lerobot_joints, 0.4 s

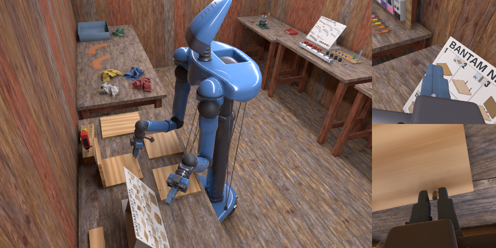R joints -26 4 114 -7 -105 24, 460 -58 58, 26 0 -97, -1 -100 0, 14. L joints 49 -4 142 3 -63 -2, 397 559 303, 67 69 -27, 72 -70 0, 0. Torso joints 612. Base. Camera 578 1312 1300, -26 -76 -60, -95 31 2
{"right_j1.pos": -26.1, "right_j2.pos": 3.8, "right_j3.pos": 114.4, "right_j4.pos": -6.8, "right_j5.pos": -104.6, "right_j6.pos": 24.1, "right_grip.pos": 15, "left_j1.pos": 48.5, "left_j2.pos": -3.9, "left_j3.pos": 142.0, "left_j4.pos": 2.8, "left_j5.pos": -63.5, "left_j6.pos": -2.0, "left_grip.pos": 0, "t1.pos": 611.8, "forward.pos": 0.0, "left.pos": 0.0, "turn_left.pos": 0.0}

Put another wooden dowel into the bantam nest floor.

{"right_j1.pos": -26.2, "right_j2.pos": 3.9, "right_j3.pos": 114.7, "right_j4.pos": -6.9, "right_j5.pos": -105.1, "right_j6.pos": 24.0, "right_grip.pos": 0, "left_j1.pos": 48.5, "left_j2.pos": -3.9, "left_j3.pos": 142.0, "left_j4.pos": 2.8, "left_j5.pos": -63.5, "left_j6.pos": -2.0, "left_grip.pos": 0, "t1.pos": 611.8, "forward.pos": 0.1, "left.pos": 0.0, "turn_left.pos": 0.0}
